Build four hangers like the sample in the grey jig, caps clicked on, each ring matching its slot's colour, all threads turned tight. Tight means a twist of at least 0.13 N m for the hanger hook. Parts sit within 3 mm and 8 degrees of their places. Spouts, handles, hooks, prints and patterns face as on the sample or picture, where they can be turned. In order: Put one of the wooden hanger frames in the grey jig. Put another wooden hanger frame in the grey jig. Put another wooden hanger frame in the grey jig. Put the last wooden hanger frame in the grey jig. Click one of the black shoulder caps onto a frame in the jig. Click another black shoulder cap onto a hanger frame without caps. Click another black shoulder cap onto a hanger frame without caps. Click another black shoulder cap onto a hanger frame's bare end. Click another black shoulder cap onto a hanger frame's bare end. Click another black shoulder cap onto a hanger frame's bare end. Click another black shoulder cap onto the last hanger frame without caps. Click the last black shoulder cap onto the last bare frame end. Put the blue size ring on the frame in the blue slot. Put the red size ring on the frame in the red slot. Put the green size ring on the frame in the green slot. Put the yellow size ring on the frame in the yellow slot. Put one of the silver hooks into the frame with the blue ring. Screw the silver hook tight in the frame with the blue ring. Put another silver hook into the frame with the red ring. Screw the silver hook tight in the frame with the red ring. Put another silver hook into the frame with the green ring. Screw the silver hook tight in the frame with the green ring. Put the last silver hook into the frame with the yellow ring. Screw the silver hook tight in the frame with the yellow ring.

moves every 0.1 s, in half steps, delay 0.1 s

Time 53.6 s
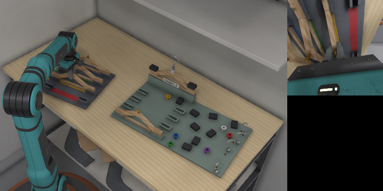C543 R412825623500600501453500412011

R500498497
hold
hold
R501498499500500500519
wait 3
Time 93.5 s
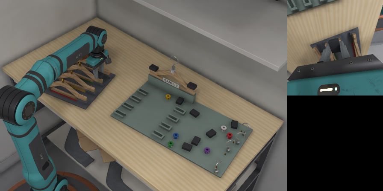C543 R446807607501600500442501419029

R365498563501492501500
R365498563500492503500
R365500563500492503500
R365502563500492503500
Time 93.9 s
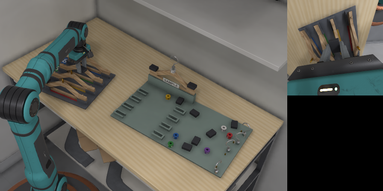C543 R424807618501600500445501416029

R365506563501492501500
R367514562501492501500
R376526556501492501500
R388540553501492501500
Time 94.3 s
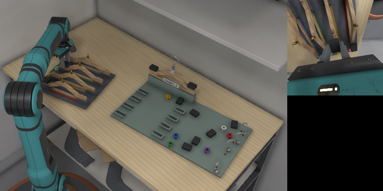C543 R402808628501600500449500414029

R420546537501494501500
R451544523
R478530509501498501500
hold
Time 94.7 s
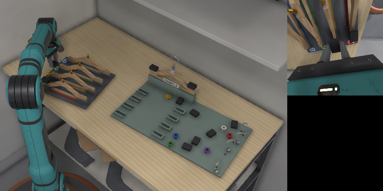C543 R387815635500600500452501412029

hold
hold
hold
hold
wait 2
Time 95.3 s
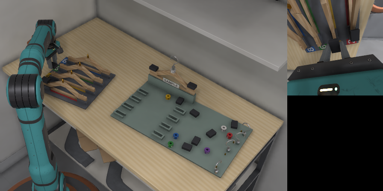C543 R386817636500600501453501412029

R503498497
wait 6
R501508499
R501520499
R501536499
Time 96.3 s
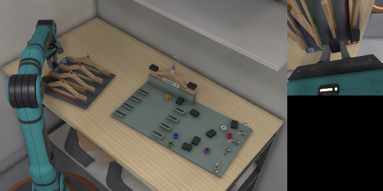C543 R386817636500600501453501412029

R501546499
R501544499
R501536499
R500532497
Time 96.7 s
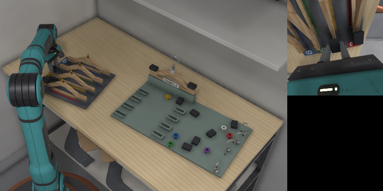C543 R387824636500600501453501412029

R500534497
R500532497
R500534497
R501534499
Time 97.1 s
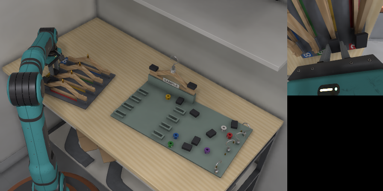C543 R387828636500600501453501412029

hold
hold
hold
hold
